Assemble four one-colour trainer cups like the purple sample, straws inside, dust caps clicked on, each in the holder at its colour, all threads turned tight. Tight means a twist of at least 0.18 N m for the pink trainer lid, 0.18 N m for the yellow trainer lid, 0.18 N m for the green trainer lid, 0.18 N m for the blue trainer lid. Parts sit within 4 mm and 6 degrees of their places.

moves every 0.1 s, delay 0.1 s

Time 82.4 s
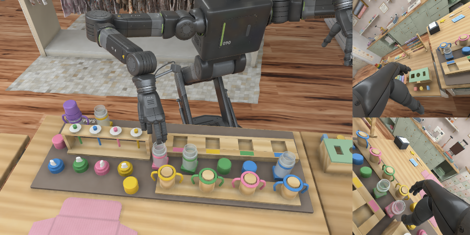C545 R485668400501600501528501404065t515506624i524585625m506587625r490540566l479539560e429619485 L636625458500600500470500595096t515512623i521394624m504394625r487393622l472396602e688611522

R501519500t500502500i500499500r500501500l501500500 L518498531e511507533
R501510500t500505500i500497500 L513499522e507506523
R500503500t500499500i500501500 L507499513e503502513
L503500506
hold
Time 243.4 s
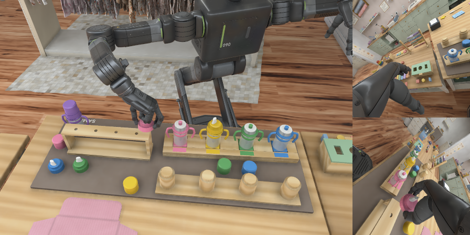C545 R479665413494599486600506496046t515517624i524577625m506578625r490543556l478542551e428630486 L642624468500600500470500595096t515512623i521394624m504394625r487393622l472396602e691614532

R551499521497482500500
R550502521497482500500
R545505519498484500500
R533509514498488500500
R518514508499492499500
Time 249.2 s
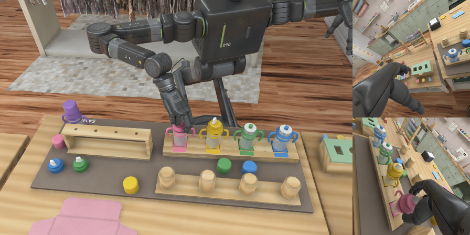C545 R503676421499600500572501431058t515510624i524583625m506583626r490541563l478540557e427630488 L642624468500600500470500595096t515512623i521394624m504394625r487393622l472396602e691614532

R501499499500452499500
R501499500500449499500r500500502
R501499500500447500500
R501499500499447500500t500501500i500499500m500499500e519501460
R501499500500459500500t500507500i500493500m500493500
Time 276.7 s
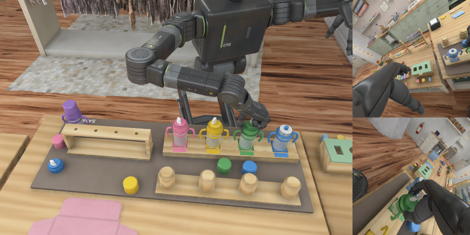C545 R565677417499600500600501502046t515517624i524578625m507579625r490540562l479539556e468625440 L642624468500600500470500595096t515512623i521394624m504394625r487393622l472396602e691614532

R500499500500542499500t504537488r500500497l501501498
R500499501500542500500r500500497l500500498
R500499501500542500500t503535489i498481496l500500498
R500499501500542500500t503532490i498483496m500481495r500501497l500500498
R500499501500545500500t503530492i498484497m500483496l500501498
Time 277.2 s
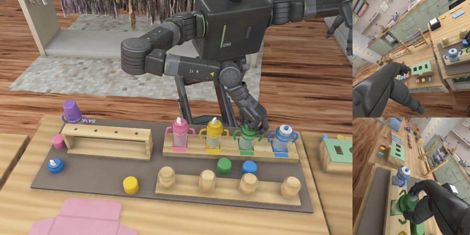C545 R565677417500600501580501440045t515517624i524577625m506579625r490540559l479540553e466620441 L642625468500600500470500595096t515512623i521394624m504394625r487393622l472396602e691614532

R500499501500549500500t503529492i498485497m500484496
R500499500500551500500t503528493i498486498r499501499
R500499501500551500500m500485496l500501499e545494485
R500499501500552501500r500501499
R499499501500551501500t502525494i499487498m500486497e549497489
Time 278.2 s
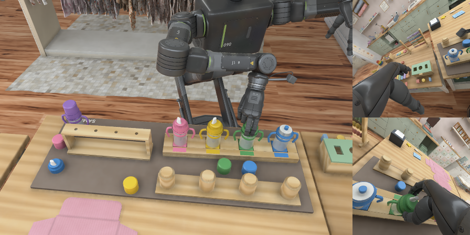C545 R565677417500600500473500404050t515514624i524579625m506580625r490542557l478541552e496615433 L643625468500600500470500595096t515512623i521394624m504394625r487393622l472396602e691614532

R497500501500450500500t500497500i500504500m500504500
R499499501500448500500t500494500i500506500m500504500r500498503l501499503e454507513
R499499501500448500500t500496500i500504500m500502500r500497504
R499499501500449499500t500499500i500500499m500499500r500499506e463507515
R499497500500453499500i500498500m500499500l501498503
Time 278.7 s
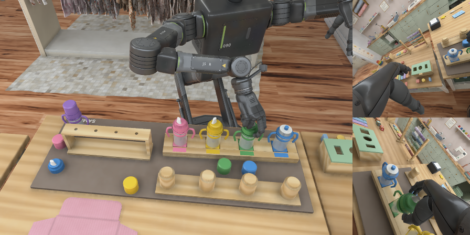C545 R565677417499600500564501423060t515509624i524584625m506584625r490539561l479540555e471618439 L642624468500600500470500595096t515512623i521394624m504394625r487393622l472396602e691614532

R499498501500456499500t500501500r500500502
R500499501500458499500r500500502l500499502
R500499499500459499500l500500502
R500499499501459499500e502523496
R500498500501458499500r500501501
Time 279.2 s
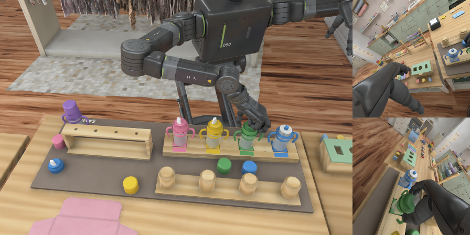C545 R565677417499600500599501486058t515510624i524583625m506583625r490540565l479538558e467623441 L642625468500600500470500595096t515512623i521394624m504394625r487393622l472396602e691614532

R499499501500454499500l500501501
R500499501500451499500
R500499501500458500500t500506500i500495500m500494500
R500499501500474500500t500511500i500489500m500489500
R499499501500488500500i500496499m500496499
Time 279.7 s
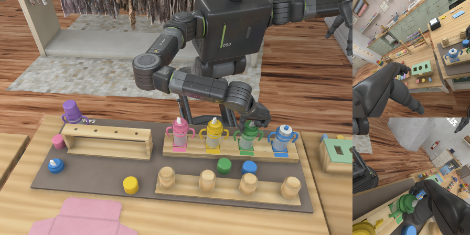C545 R565677417500600500586500551052t515513624i524580626m506580625r490541566l479539559e476631436 L642625468500600500470500595096t515512623i521394624m504394625r487393622l472396602e691614532

Rt501522496i499491498m500491497r500500497l500501498
Rt503536490i498485497m500485495l501500497
Rt503537489i498483497m499483495r500500497l501500497
Rt503538488i498480496m499480494r500500497l501500498
Rl500500498
Rr499500497l500500498
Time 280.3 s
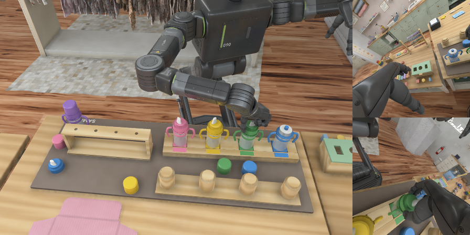C545 R565677417500600500583500556045t515517624i523578625m505578625r491541561l479539556e478632435 L642625468500600500470500595096t515512623i521394624m504394625r487393622l472396602e691614532

R500499501499511500500t502536489l500500498
R500499501499530500500t502534490i499482497m500482495r500501497l500501498
R498500501500544500500t502532490i499483497m500483495l500501498e470489513
R498500501500547499500t502531492i499484498m500484496r500501498l500501498
R499499500500545499500t502529492i498485497
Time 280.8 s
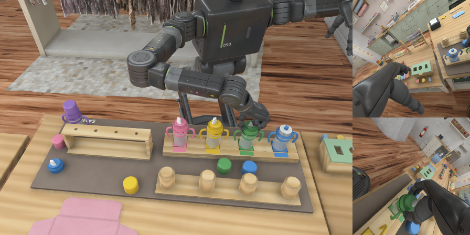C545 R565677417499600500599501516046t515517624i524577625m506578625r490541558l479540552e471630438 L642624468500600500470500595096t515512623i521394624m504394625r487393622l472396602e691614532

R500499500500543500500t502528493i498486498m500485496r499501499l500501499
R500500501500542500500t502527493
R499500501500543500500r500501499
R499500501500544500500r500501499
R499500501500545500500t503528493
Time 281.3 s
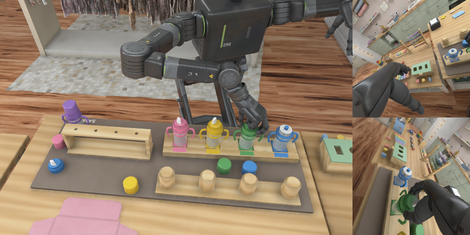C545 R565677417500600501578501438046t515517624i524578625m506578625r490542556l478542551e467623441 L642625468500600500470500595096t515512623i521394624m504394625r487393622l472396602e691614532

R500500500500548500500
R500500500500551500500
R500500501500552501500
R499500501500552501500t502529492i498485497m500484496e548496485
R499500501500552501500
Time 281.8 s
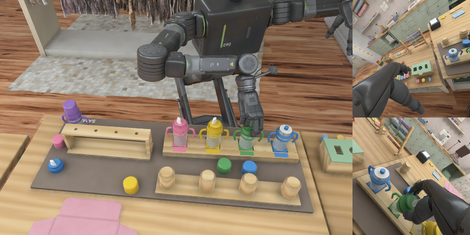C545 R565677417501600500503500400046t515517624i524578625m506578625r490543556l478542551e485621434 L642625468500600500470500595096t515512623i521394624m504394625r487393622l472396602e691614532

R499499501500544501500t501517497i499491499m500491498e544490493
R499499501501528501500t500502500i500499500m500499500e528488497
R499499501501504500500t500499500i500501500m500501500e507483502
R499500501501476500500t500499500i500502500m500502500e481488505
R498499501500457500500t500499500i500502500m500502500
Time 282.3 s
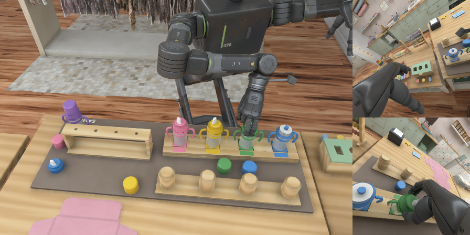C545 R565677417500600500468500405050t515514624i524579625m506580625r490543556l478542551e496617432 L643625468500600500470500595096t515512623i521394624m504394625r487393622l472396602e691614532

R498500501500449500500t500498500i500503500m500503500
R499499501500449500500t500494500i500505500m500505500r500498502l500499501
R499499501500448499500t500496500m500502500r500498506l501498505
R499498501500450499500t500498500i500501500r500500505l500499504
R499498500500452499500m500499500r500500503l500499503
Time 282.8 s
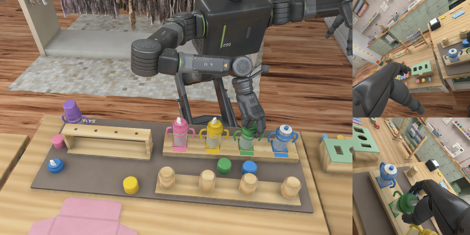C545 R565677417499600501559501419059t515510624i524585625m506584625r490541561l478540555e471620439 L642625468500600500470500595096t515512623i521394624m504394625r487393622l472396602e691614532

R500498500500454499500t500501500i500498500r500500502l500500502
R500498500500456498500r500500502e488505506
R500498500500457498500r500500502l501500502
R499499499500458499500r500500502
R499499499500458499500r500500502l500500502e509527493
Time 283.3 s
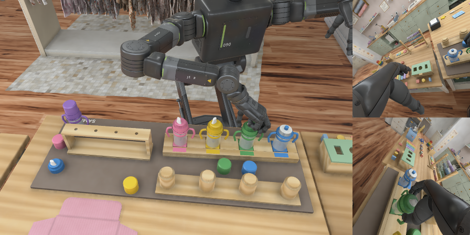C545 R565677417499600500597501476058t515510624i524583625m506583625r490541563l478540557e466622441 L642624468500600500470500595096t515512623i521394624m504394625r487393622l472396602e691614532

R500499500500457499500l500500502
R500500501500453500500r500499501
R500498501500455500500t500504500i500496500m500496500r500499501
R500498501500469499500t500509500i500491500m500490500
R500499501500490499500t500512500i500488500m500488500
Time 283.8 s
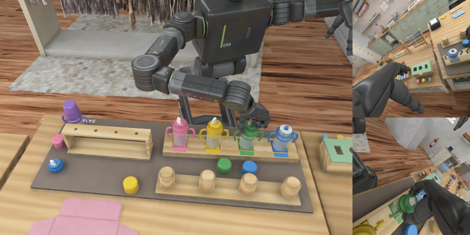C545 R565677417500600500586500552050t515514625i524579625m506579625r490540566l478539560e477633436 L642625468500600500470500595096t515512623i521394624m504394625r487393622l472396602e691614532

R499500501500517500500t500502500i499500500m500500499
R498500501500537501500t501518497i499495499m500495498r500500498l501500498
R498500500499546501500t503533492i498488498m499488496r500500497e471486513
R499499500499548500500t504538489i499482496m499482495r500500497l501500497
R499499501500545499500t504535489r500500497
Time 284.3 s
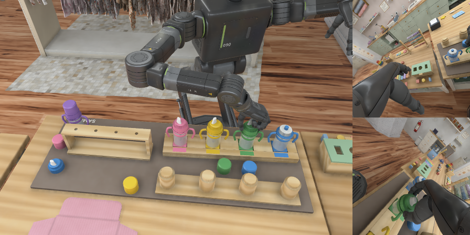C545 R565677417499600500600501498046t515517624i524578626m506579625r490540563l479540557e468629440 L642624468500600500470500595096t515512623i521394624m504394625r487393622l472396602e691614532

R500499501500543499500t504538488i498478495m500478494r500500497l500500498
R500499501500543500500r500500497l500500498e498496501
R500499501500545500500r500500497l500500498
R499500501500547500500
R499500500500547500500i498480495r500501497l500501498
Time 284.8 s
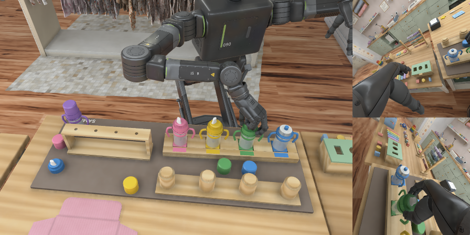C545 R565677417500600501570501428045t515517625i524577625m507578625r490540559l479540554e468626440 L642625468500600500470500595096t515512623i521394624m504394625r487393622l472396602e691614532

R500499500500539500500
R500499501500529500500
R499499501500522501500t504539487m499480494r500501499l500501498
R499499501500520501500
R499499501500520500500
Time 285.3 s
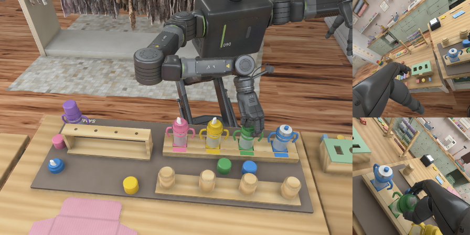C545 R565677417500600500525500403045t515517625i525576625m506578625r490541556l478541551e479626435 L642625468500600500470500595096t515512623i521394624m504394625r487393622l472396602e691614532

R500499501500520500500r499502499e520492494
R500499501500519501500
R499499501500519501500
R499499501500519500500e518498496
R499499501500520500500
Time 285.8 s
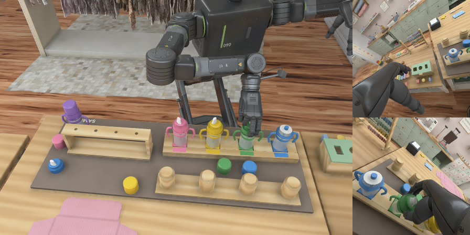C545 R565677417500600500494500400045t514517624i525576625m507578625r490543556l478542551e487624433 L642625468500600500470500595096t515512623i521394624m504394625r487393622l472396602e691614532

R499499501500520500500e519494497
R499499501500500500500t509539487i497481496m499479493e500500500
hold
Rt511539487
hold
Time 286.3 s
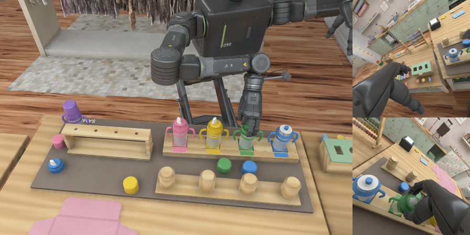C545 R565677417500600500484500401045t513517624i525576625m507578625r490543556l478542551e490623432 L642625468500600500470500595096t515512623i521394624m504394625r487393622l472396602e691614532

hold
R499499500500501500500
R499499500500506500500
R499499500500510500500
R499499501500508500500t510539487i497480495
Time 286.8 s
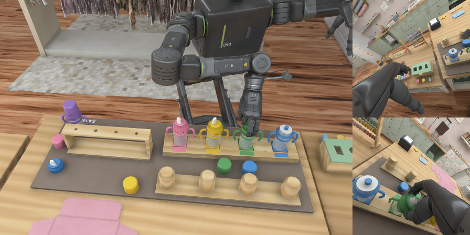C545 R565677417500600500478500402045t512517624i525576625m507578625r490543556l478542551e492624432 L642625468500600500470500595096t515512623i521394624m504394625r487393622l472396602e691614532

R499499501500504500500
hold
Rt512538487 L498498501
hold
Rt507520496i498490498m499489497
Rt499500500i500500501m500499500
Rt500499500i500501500m500501500
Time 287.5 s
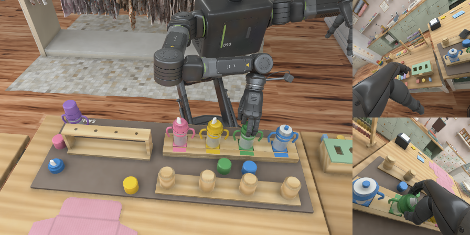C545 R565677417500600500476500403046t512516624i525576625m508579625r490543556l478542551e493624432 L642624468500600500470500595096t515512623i521394624m504394625r487393622l472396602e691614532

Rt500499500i500502500m500501500
Rt501499500m500502500
Rt501498500i500502500m500502500
Rt502491500i499508500m499508500r500498504l500499503
Rt502494500m499507500r500499504
Rt502497500i499505500m499503500r500498507l501498506
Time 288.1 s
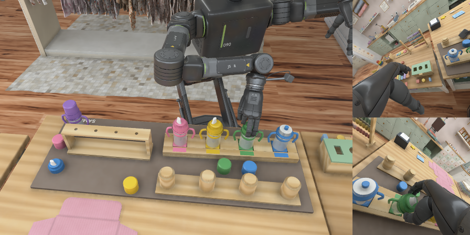C545 R565677417500600500475500403056t512511624i525581626m508584626r490542557l478541551e493624432 L642624468500600500470500595096t515512623i521394624m504394625r487393622l472396602e691614532

Rt502501500i499500500m499498500r500500504
R499495500m500497500r500501503l500500503
R499487500r500500502l500500502e500489501
R495476500i500499500e496475504
R487467500500501500500e489470507
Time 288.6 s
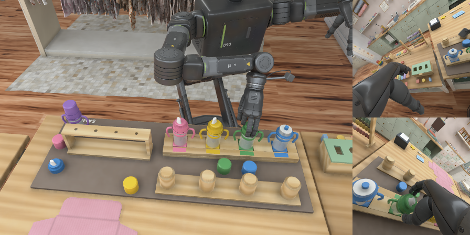C545 R565674417500600500475500403061t515509624i524585626m507585626r490541564l478539558e492619432 L642625468500600500470500595096t515512623i521394624m504394625r487393622l472396602e691614532

R475464498500503500500t500498500i500502500m500502500r500499501l501500501e476472510
R461470496500503500500i500502500e463482513
R450479494500503500500r500500501e453491517
R444486494500503500500r500500501
R442493495500503500500
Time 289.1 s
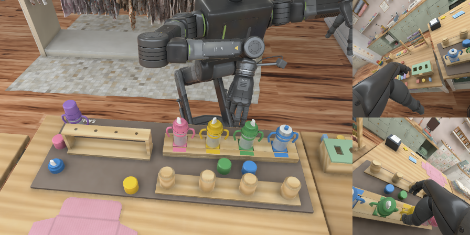C545 R548660415500600500470500404064t515507624i524586626m507587626r490540565l479539559e473611440 L642624468500600500470500595096t515512623i521394624m504394625r487393622l472396602e691614532

R442496494500503500500
R442499494500503501500
R443500494500503501500
R443502494500503500500e456513537
R443504494500503500500
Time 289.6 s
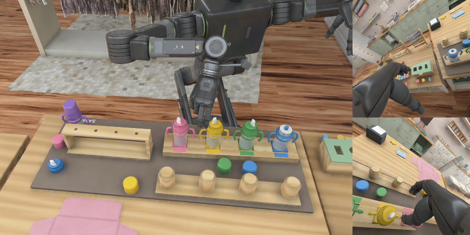C545 R519659411500600500465500406064t515507624i524586626m507587626r490540566l479539559e448618455 L642624468500600500470500595096t515512623i521394624m504394625r487393622l472396602e691614532

R443505494500503500500
R443506494500503501500
R443506493500503501500
R444507493500503500500
R445507494500503500500
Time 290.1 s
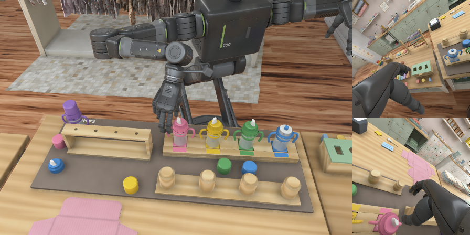C545 R489663408500600500461500408064t515507624i524586626m507587626r490540566l479539559e432627476 L642624468500600500470500595096t515512623i521394624m504394625r487393622l472396602e691614532

R445508494500503500500
R444508494499503501500
R444509494499503501500
R444508494500503500500
R444508493500503500500e495510522 Le501500500
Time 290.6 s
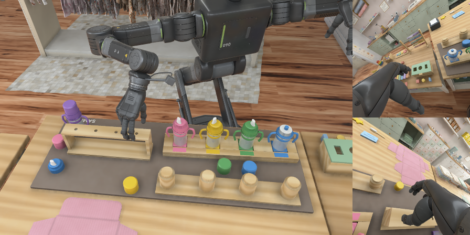C545 R461667404500600500456500410064t515507624i524586626m507587626r490540566l479539559e426633492 L642624468500600500470500595096t515512623i521394624m504394625r487393622l472396602e691614532

R444508493499503500500e496510518
R446508493499503500500
R444509494500503501500
R445509494500503501500
R446509494500503501500
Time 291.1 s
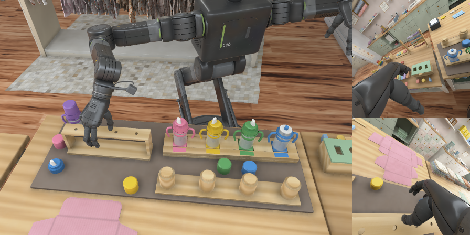C545 R432672401500600501452501412064t515507624i524586626m507587626r490540566l479539559e425635498 L642624468500600500470500595096t515512623i521394624m504394625r487393622l472396602e691614532

R445509493499504500500
R446510493499504500500e502500495
R446513493e503500491
R448517494500503501500e503498488
R451520494499503501500e503496484
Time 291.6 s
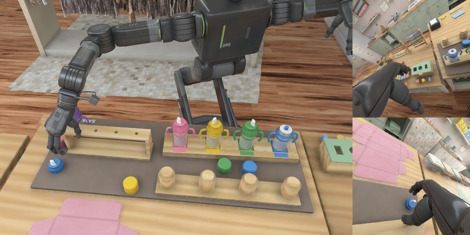C545 R403679397501600501447501415065t515507624i524586626m507587626r490540566l479539559e425635495 L642624468500600500470500595096t515512623i521394624m504394625r487393622l472396602e691614532

R461524495499503501500
R477523496
R491517498500501501500
R498509500
R501503500
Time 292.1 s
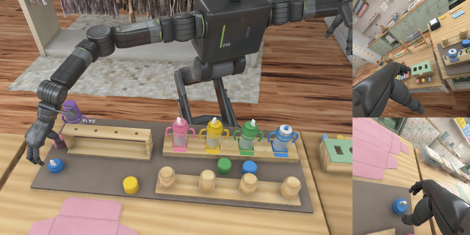C545 R389690395500600500444501417065t515507624i524586626m507587626r490540566l479539559e427634490 L642624468500600500470500595096t515512623i521394624m504394625r487393622l472396602e691614532

hold
hold
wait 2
R502499499
R503498499
R503498499
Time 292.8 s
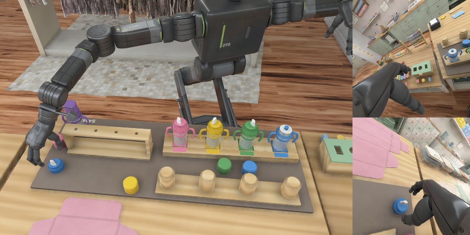C545 R389690395500600500444500417065t515507624i524586626m507587626r490540566l479539559e427633490 L642624468500600500470500595096t515512623i521394624m504394625r487393622l472396602e691614532

hold
hold
R501506500
R501515500
R501524500
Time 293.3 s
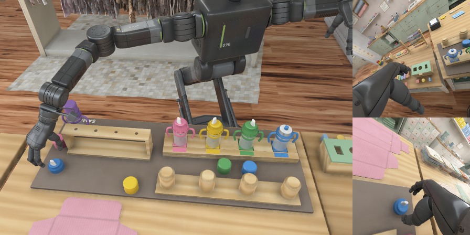C545 R389692395500600500444500417065t515507624i524586626m507587626r490540566l479539559e427633489 L642624468500600500470500595096t515512623i521394624m504394625r487393622l472396602e691614532

R501529501
R500525501499500500500
R501517500t500503500i500498500m500497500
R501509500t500509500i500492500m500492500
Rt500512500i500489500m500488500
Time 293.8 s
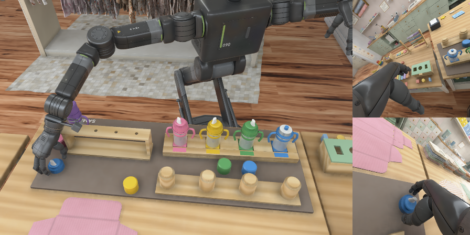C545 R389704395500600500444500417062t515508624i524585626m507585626r490540566l479539559e428633486 L642624468500600500470500595096t515512623i521394624m504394625r487393622l472396602e691614532

Rt500511500i500489500m500489500
R501499500t501509499i499496499m499496498r500500499
Rt502524495i499492498m499490496r500500497l500500498
Rt504538489i498485497m499484494
Rt503537489i498483497m500483495r500500497l501500497
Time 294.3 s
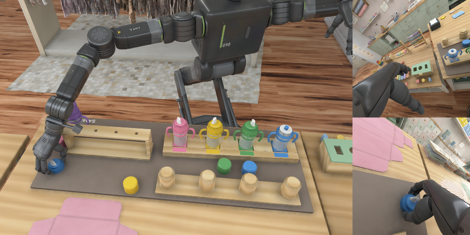C545 R389705395500600500444500417046t515517624i524578625m506578625r490540564l479539558e428633486 L642624468500600500470500595096t515512623i521394624m504394625r487393622l472396602e691614532

R501495501500499500500t503538488i498480496m500479494r500500497
R501490501500498500500l501501498
R504481501501495500500t502537488r500500497l500500498
R509470501501491500500t502536489i498481496m500481495l500500498
R518462501501486501500t502534490i498483497m500482495r500501497l500500498
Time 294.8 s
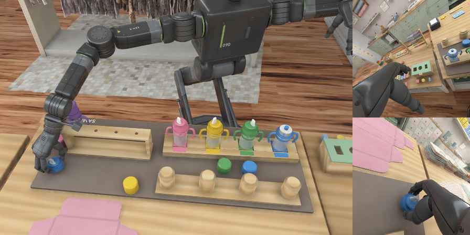C545 R390701395500600500447500415045t515517624i524577625m506578625r490540561l479540555e427633488 L642624468500600500470500595096t515512623i521394624m504394625r487393622l472396602e691614532

R529460503501483501500t502531491i498484497m500483495l500501498
R539462504501481501500t502529492i498485497m500484495r500501498l500501498e497506517
R545466504501480500500t502528493m500485496r500501498e498507514
R549471504502480500500i499486498l500501499e498505510
R551476505502480500500t501528493r500501499l500501499e499503507
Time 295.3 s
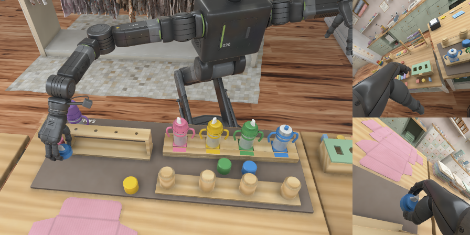C545 R407682397498600501477501403046t515517624i524577625m506578625r490542557l478541552e425636497 L642624468500600500470500595096t515512623i521394624m504394625r487393622l472396602e691614532

R552479505502480501500
R554481505501480501500
R555483505501480500500
R555485506501480500500
R555487506502481501500
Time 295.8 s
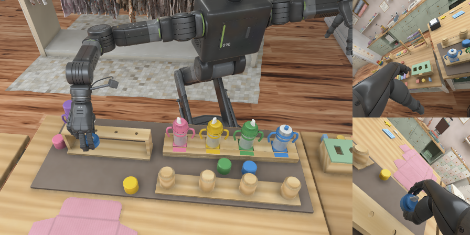C545 R431673399496600502509503400046t514517624i525577625m506578625r490542556l478542551e425636499 L642624468500600500470500595096t515512623i521394624m504394625r487393622l472396602e691614532

R556488505501481501500t502527493r499501500
R556489505501480501500
R556489505501480501500
R556490506501480501500t503529493i498486497
R557490506501480501500
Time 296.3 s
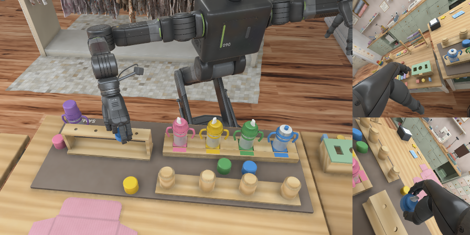C545 R458667402492600502542505409046t514517624i525577625m506578625r490543556l478542551e426634494 L642624468500600500470500595096t515512623i521394624m504394625r487393622l472396602e691614532

R557491506500480501500
R556492506500481501500
R555493506500481501500t503530492i498485497m500484496
R555493506500480501500
R555494506500480501500e513487471 Le499500500
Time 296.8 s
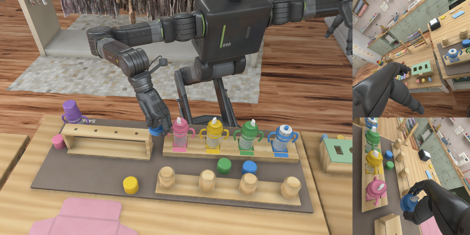C545 R486663405489599499570507429046t514517624i524577625m506578625r490543556l478542551e429630483 L642624468500600500470500595096t515512623i521394624m504394625r487393622l472396602e691614532

R556493507500480501500e516485468
R555494506500481501500e519484469 Le500501500
R556495507500481501500e522485467
R555495506499481501500e525486467
R555495506499481500500e528487467
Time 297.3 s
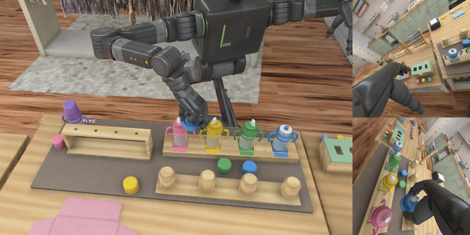C545 R517660408488599494591509460046t514517624i524577625m506578625r490543556l478542551e441621463 L642624468500600500470500595096t515512623i521394624m504394625r487393622l472396602e691615532

R554496506499481500500e532487467
R554495507499481501500
R554495507499480501500
R554496507499480500500
R555497507499480500500e543492472
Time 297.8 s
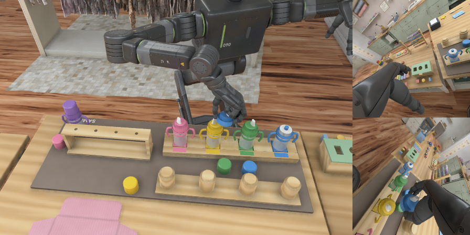C545 R542658411488599489599511490046t514517624i524577625m506578625r490543556l478542551e455616450 L642624468500600500470500595096t515512623i521394624m504394625r487393622l472396602e691614532

R554498507499481500500e546491475
R554499507498481500500
R554501507498481500500
R553502507498481500500
R553505507499480500500e554505485
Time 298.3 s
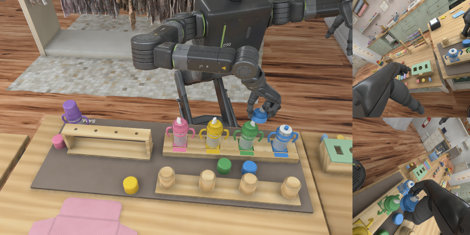C545 R574658414493598484595512528046t514517624i524577625m506578625r490543556l478542551e484614435 L642624468500600500470500595096t515512623i521394624m504394625r487393622l472396602e691614532

R551511507499480500500e553506489
R547519506498481500500
R534524505498485500500
R517525503499490499500
R504520501499494499500
